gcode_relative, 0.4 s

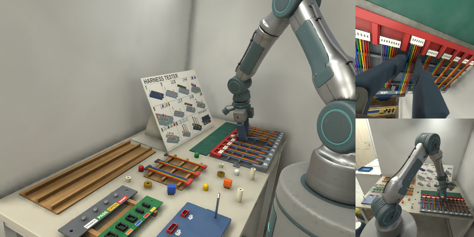R 349 -430 30, -19 -23 -95, -1 -97 24, 20. Base. Camera 165 756 466, 38 -87 -31, -90 -42 8

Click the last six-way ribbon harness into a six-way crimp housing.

G91 G1 X7.1 Y-0.4 Z-0.8 A-0.2 B-0.7 C0.0 S10.8
M100 (base) -0.3 0.0 0.0
